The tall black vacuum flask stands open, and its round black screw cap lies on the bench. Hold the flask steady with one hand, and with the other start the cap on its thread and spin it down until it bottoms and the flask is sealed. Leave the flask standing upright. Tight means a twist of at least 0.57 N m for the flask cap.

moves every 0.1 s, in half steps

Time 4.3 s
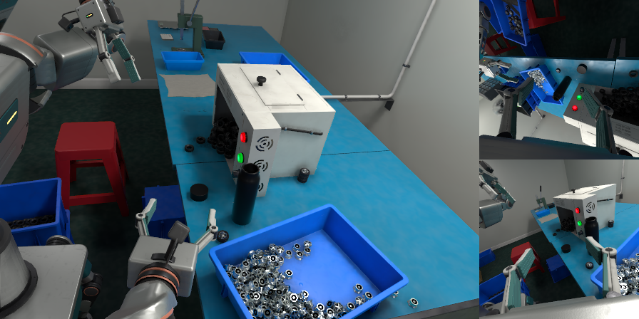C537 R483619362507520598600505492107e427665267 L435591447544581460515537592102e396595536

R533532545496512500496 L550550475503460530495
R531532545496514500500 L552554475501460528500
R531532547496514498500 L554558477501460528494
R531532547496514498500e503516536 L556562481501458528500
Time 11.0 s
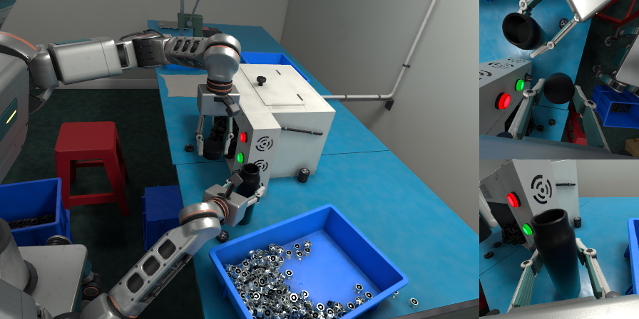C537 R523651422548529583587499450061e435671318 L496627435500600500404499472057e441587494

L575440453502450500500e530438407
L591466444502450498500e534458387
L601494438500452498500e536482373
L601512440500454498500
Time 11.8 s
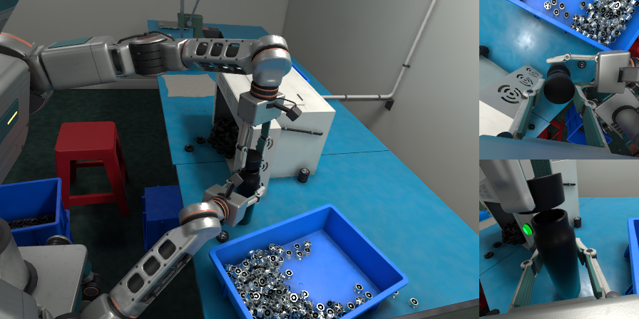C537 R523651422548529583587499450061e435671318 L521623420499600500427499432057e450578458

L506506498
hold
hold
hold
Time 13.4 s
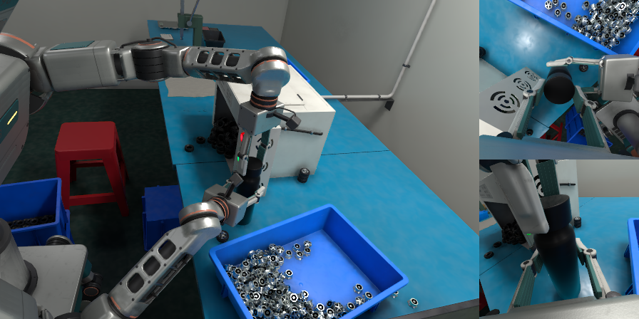C537 R523651422547529583587499451061e435671318 L522628420500600499427500432057e450582460

L500510500
hold
hold
hold
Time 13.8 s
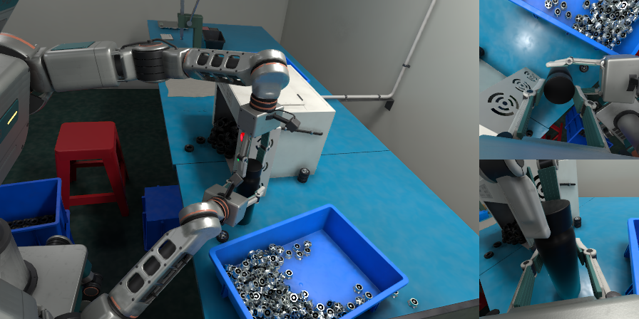C537 R523651422547529583587499451061e435671318 L522630420500600499427499432057e450583461

L500500500500504500500
L500502500500522500500
L500502500500548500500
L500502500500576500500
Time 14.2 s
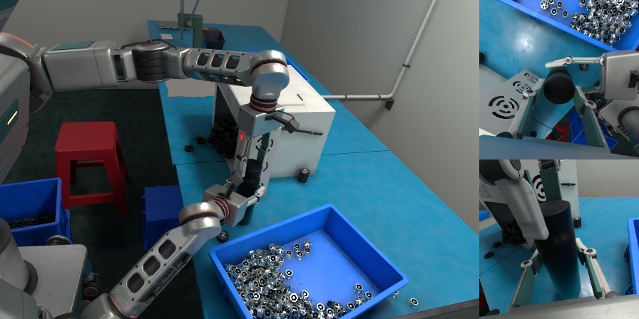C537 R523651422548529583587499450061e435671318 L522630420500600499423499436057e450583461

L500502500500596500500
L500504500500606500500
L500504500500612500500
L500506500500612500500
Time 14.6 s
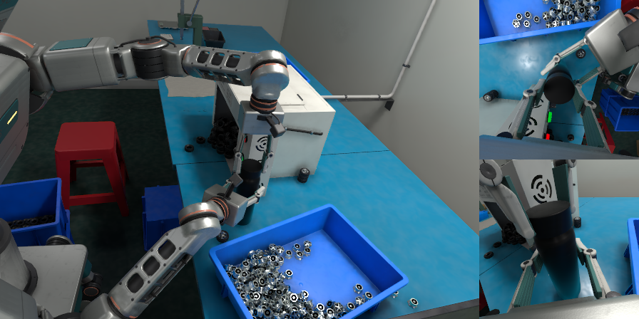C537 R523651422548529583587499450061e435671318 L522630420500600500400500492057e450581461

L500506500500614500500
R502500500 L500504500500614500500
L500504500500614500500
L500504500500614500500
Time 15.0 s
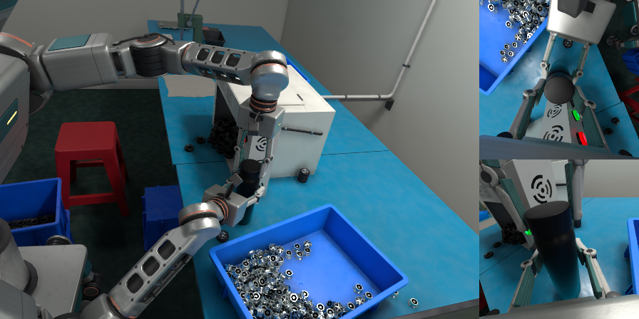C537 R523651422548529583587499450061e435671318 L522630420500600500416500554057e450579461

L500504500500612500500
L498504500500612500500
L498504500500612500500
L498504500500614500500
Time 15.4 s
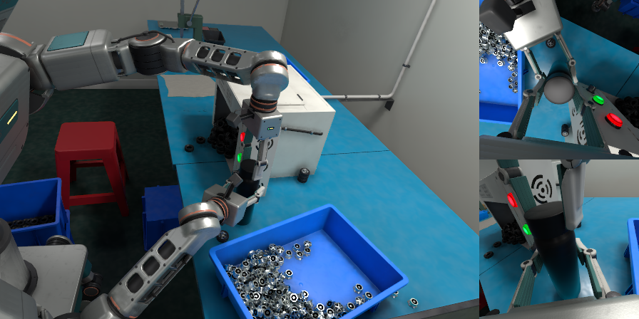C537 R523651422548529583587499450061e435671318 L522630420500600499464501593057e449577461

L498502502500614500500
L498504502500614500500
L498504502502614500500
L498504502502614500500
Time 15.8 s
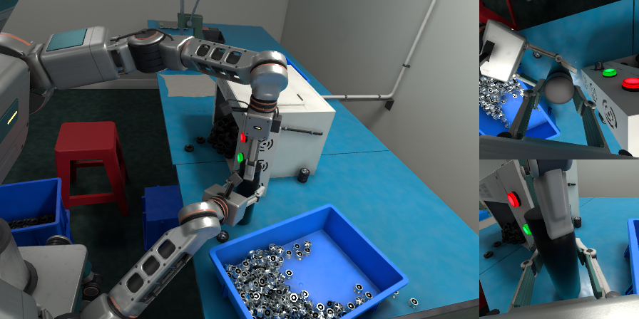C537 R523651422548529583587499450061e435671318 L522630420500600499520501598057e449576461

L500504502502614500500
L500504502502612500500
L500504502502612500500
L500504502502612500500
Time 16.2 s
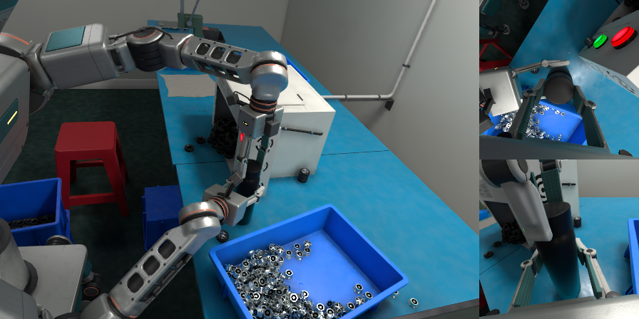C537 R523651422548529583587499451061e435671318 L522631419500600499580500560057e448574461

L500504502502614500500
L500504502500612500500
L500504504500606500500
L500504504500598500500
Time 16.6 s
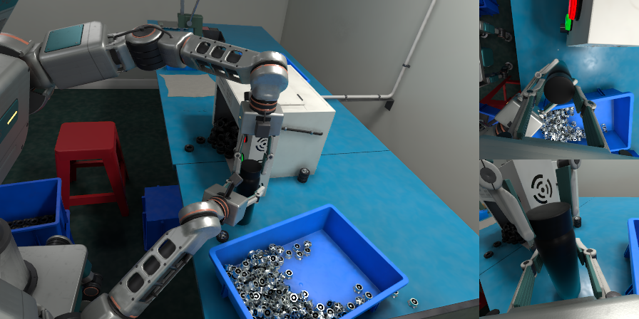C537 R523651422548529583587499451061e436671318 L522631419500600499600500509057e448573460

L500504502502586500500
L500504502502574500500
L500504502502562500500
L500504502500552500500
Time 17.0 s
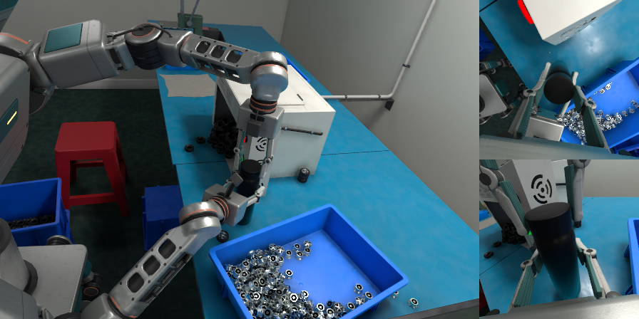C537 R523651422548529583587499450061e435671318 L521631419500600499591500458057e448572460

L500504504500546500500
L500504502500542500500
L500504502500540500500
L502504502500540498500
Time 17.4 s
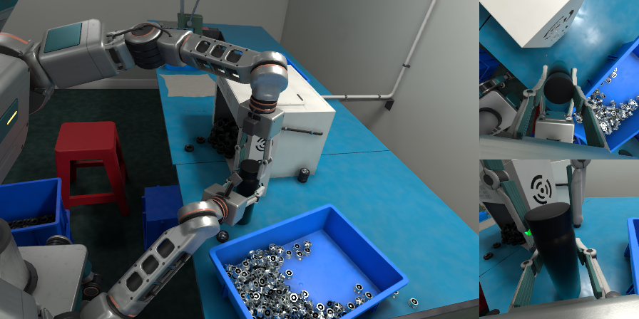C537 R523651422548529583586500450061e435671319 L521631420499600499578500438057e448572460

L502504502500532498500
L502504502500524498500
L502504500500518500500
L502504500500516500500
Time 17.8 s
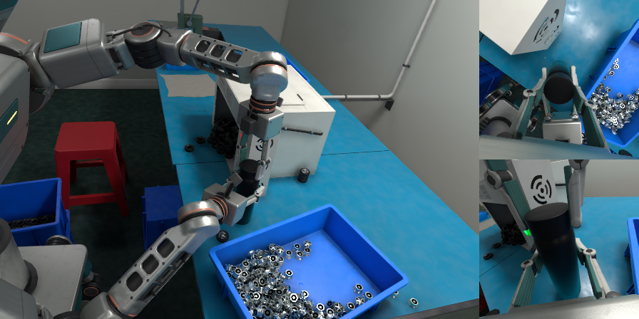C537 R523651422549529582586500449060e435671319 L521631420499600500569500428057e448572460

L502504500500516500500
L502504500500518498500
R500500500500500500500 L500500500500498500500
hold
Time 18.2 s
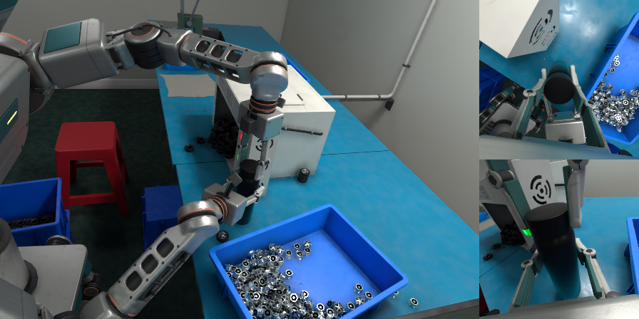C537 R523651422549529582586500449060e434671319 L521631420499600500565500424057e448572459

hold
hold
hold
L502502500500498500500
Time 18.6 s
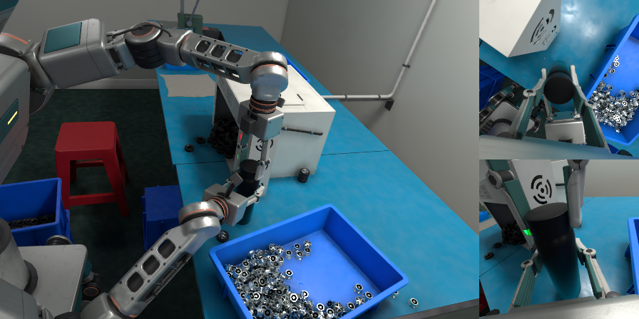C537 R523651422548529583587500450060e435671318 L521631420499600500566500425057e448572460

L500502500500506500500
L500504500500514500500
L500504500500522500500
L500504500500526500500
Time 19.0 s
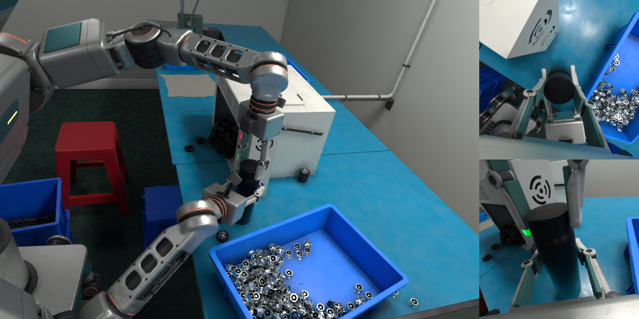C537 R523651422550529581585500447060e434672319 L521631420499600500563500423057e448572460

L500506500500530500500
L500506498500528500500
L500506498500524500500
L500504500500518500500
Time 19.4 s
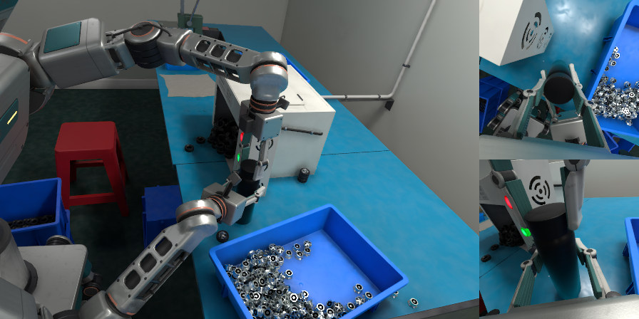C537 R523651422551529581585500447061e434672320 L521631420500600500553500415057e448571460

L500504500500516500500
L500506500500514500500
L500504500500514502500
L500504498500516500500
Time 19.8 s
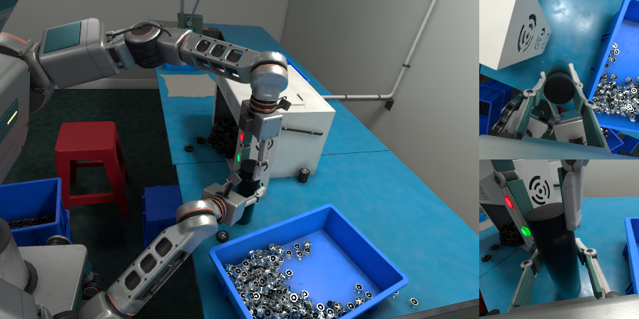C537 R523651422550529581585500447062e434672319 L522631420500600499548500413057e448572460

L500504500500520500500
L500506500500526500500
L500504500500528500500
L500504500500530500500
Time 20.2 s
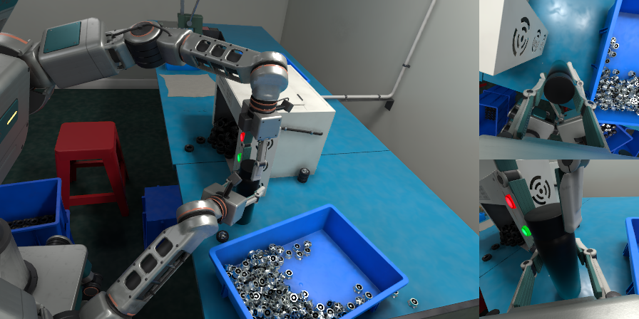C537 R523651422550529582585500448061e434672319 L521631420499600500539500408057e448571459

L500504498500528500500
L500506500500524500500
L502506498500516500500
hold
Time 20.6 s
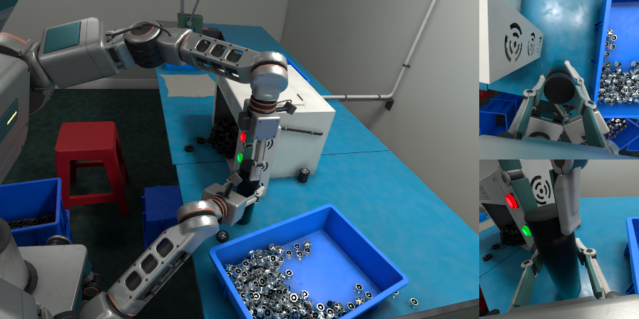C537 R523651422550529582585500448060e434672319 L521631420499600500528500404057e448571459

hold
hold
L500500500500500500500
hold
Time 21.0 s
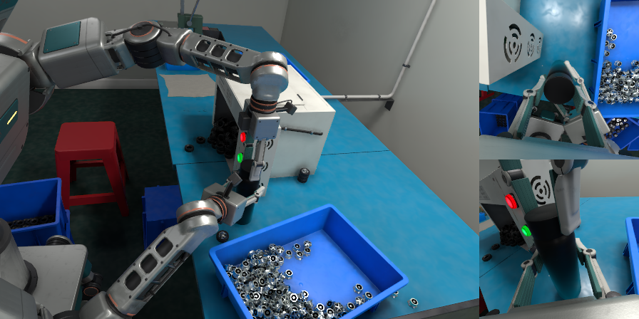C537 R523651422550529582585500448060e434672319 L521631420499600500527500404057e448571459

hold
hold
L502500500500502500514
hold
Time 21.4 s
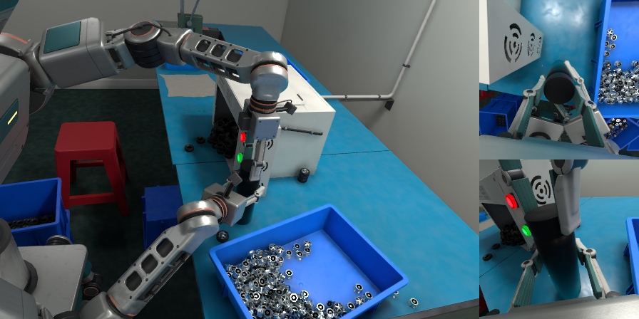C537 R523651422549529582586500448060e434672319 L521631420499600500528500404057e448571459

hold
hold
L500502500500500500500
L498504500500484500500
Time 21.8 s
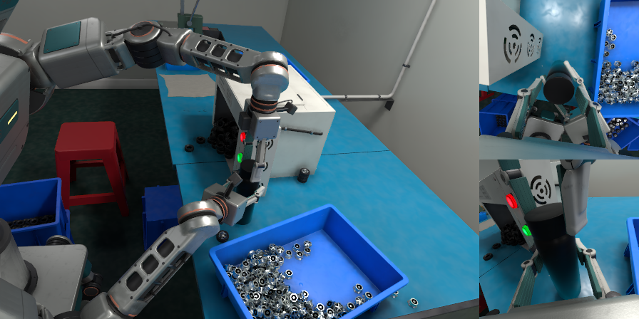C537 R523651422549529582586500449060e435671319 L522631420499600500527500404072e448571459

L498506500500458500500
L500504500500428500500
L500504500500408500500
L500502500500408500500
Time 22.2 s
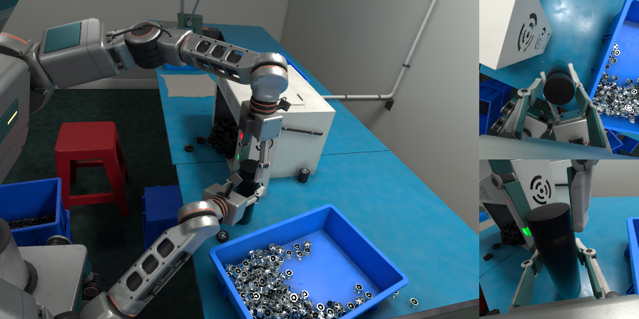C537 R523651422549529582586500449060e435671319 L522631420499600500556500417072e448572460

L500500500500418500500
L500500500500444500500
hold
L500500500500488500500
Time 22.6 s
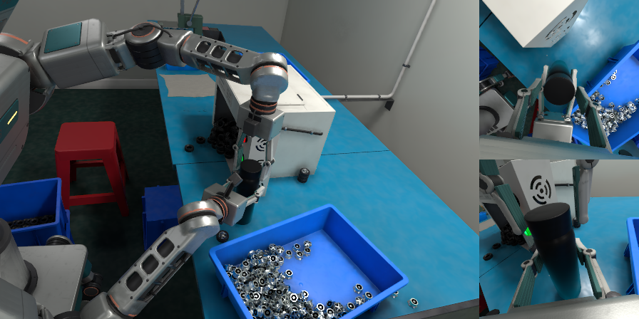C537 R523651422549529582586500449060e435671319 L522631420499600499583500444072e448572460

L500500500500498500460
L500500500500500500460
L500500500500500500460
L500500500500500500460
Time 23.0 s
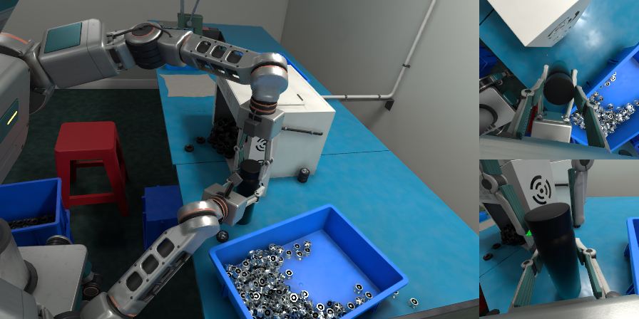C537 R523651422549529582586500449060e435671319 L522631420499600499583500445057e448572460

L500500500500500500490
L500500500500500500490
L500500500500500500490
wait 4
L500502500500502500500
L500504500500504500500
L500508500500510500500
L500510500500516500500
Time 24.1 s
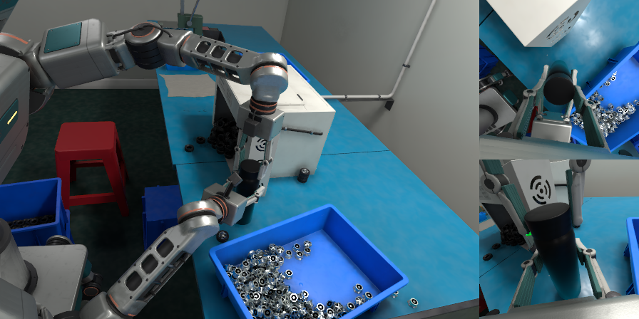C537 R523651422549529582586500448060e434671319 L521631420499600499583500444057e448572460

L500510500500524500500
L500510500500530500500
L500510500500532500500
R500502500500500500500 L502502500500496500500
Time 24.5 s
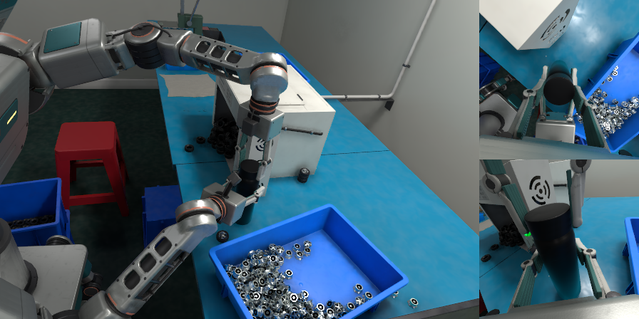C537 R523651422551529581585500447061e434672320 L521631420499600499577500437057e448572460

hold
hold
hold
L502500502500496500500
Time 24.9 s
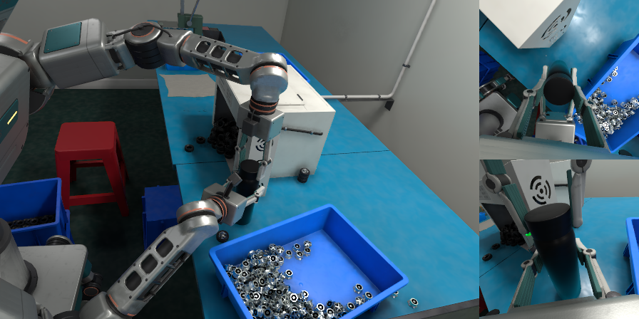C537 R523651422550529582586500448060e434672319 L521632419499600499578500438057e448572460

R502502500500502500537 L502500502500496500523
hold
hold
hold
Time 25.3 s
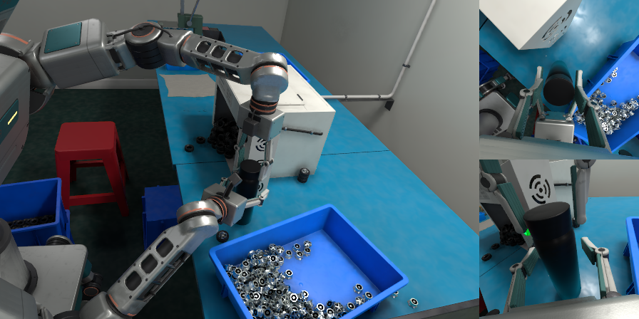C537 R523651422550529582585500448097e434672319 L522632420499600499579500439077e448572460

R500498500
hold
R498500498 L500500500
R494498490 L500484500
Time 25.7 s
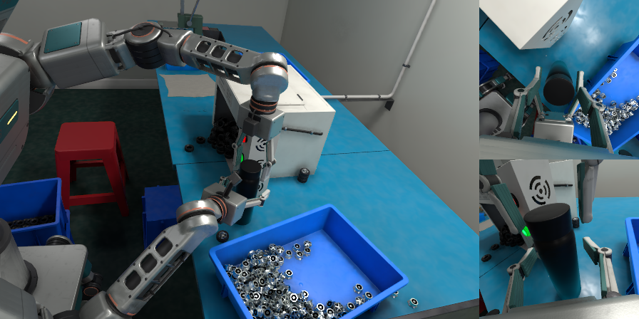C537 R523651422550529582585500447097e434672319 L522631420499600499579500439080e448572460

R486494478 L498462500
R477486460 L492430500500500496500
R465480447 L482410504498500492500
R461478439 L468414507496500482500
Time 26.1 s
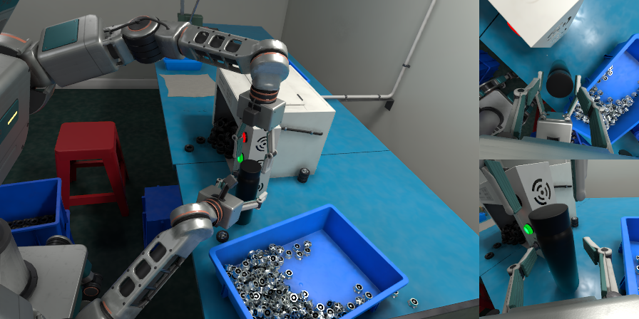C537 R520649417551529581585500447097e433673315 L521622420501600499579499439080e446567460

R459478439 L454434511494500476500
R461480439 L442454511495500472500
R457478433 L434460513493500468500
R453472425 L428460513493500464500
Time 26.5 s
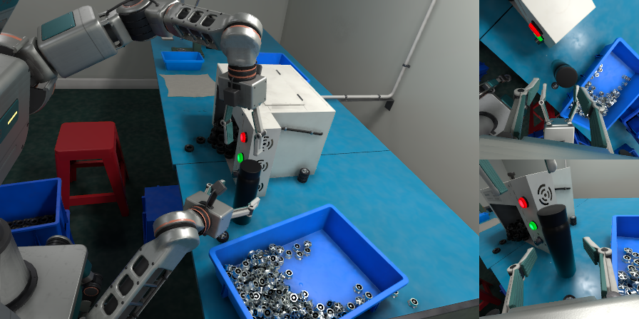C537 R513646406551529581585500447097e430675305 L512613422517599497578485440080e439559479

R451472423e477506438 L434466511493502468500
R455474431 L448476507494502476500
R465482445 L472488503496502488500
R477488460
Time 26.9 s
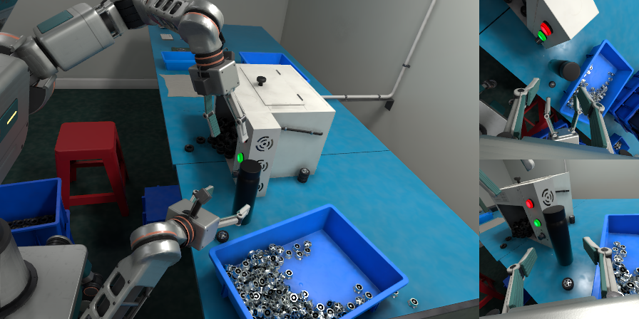C537 R506641396551529581585500447097e426676296 L504608423532595494574471440080e432558494

R486492478
L498500500500500500500
hold
hold
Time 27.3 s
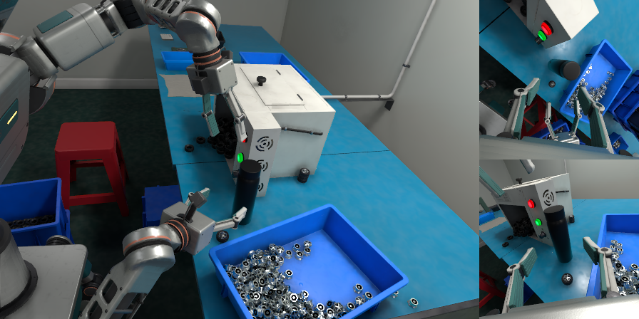C537 R504640392550529581585500447097e425676293 L503608423533594493574470440080e431558494

hold
hold
hold
hold
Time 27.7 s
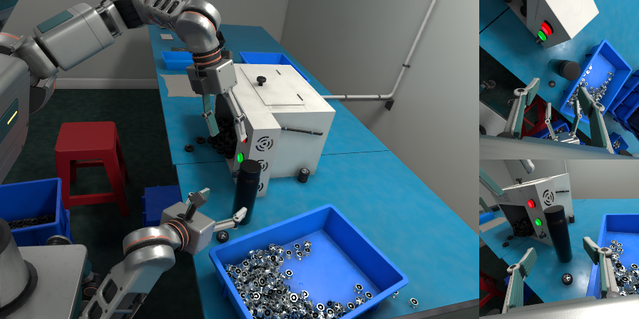C537 R504640392550529581585500447097e425676293 L503608423533594493574470440080e431558494

hold
hold
hold
hold
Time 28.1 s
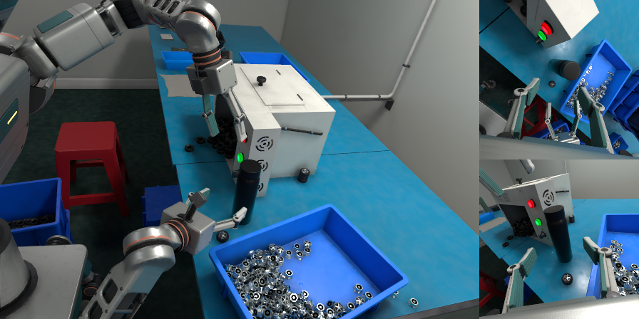C537 R504640392550529581585500447097e425676293 L503608423533594493574470440080e431558494

done
